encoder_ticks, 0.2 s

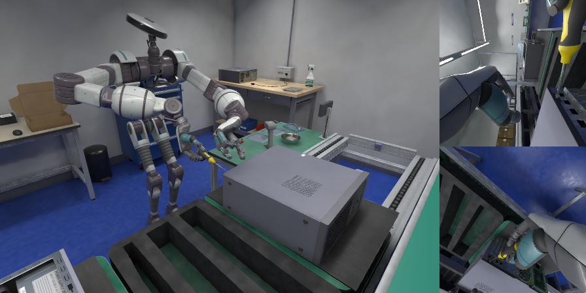R joints 111 53 -104 107 46 -53 -114, 846 -245 1038, 98 11 -18, -17 -3 -98, 14, tips 21 40 153, 34 73 154, 8 75 154. L joints 96 -4 -65 35 -67 22 69, 1054 -260 1109, 83 -28 -48, 13 94 -32, 24, tips 21 -27 153, 22 -89 155, 9 -54 93. Torso joints 495. Base. Camera 1582 -840 1496, -66 63 -41, 69 72 -1
3311,2652,867,3267,2572,1446,749,14,21,40,153,34,73,154,8,75,154,3143,1999,1311,2445,1290,2298,2834,24,21,-27,153,22,-89,155,9,-54,93,495,0,0,2048

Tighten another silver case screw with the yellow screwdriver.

3289,2683,893,3257,2613,1539,758,1,23,59,147,32,63,150,8,67,151,3143,1996,1315,2440,1291,2300,2829,24,21,-28,153,22,-89,155,9,-54,93,495,0,0,2048
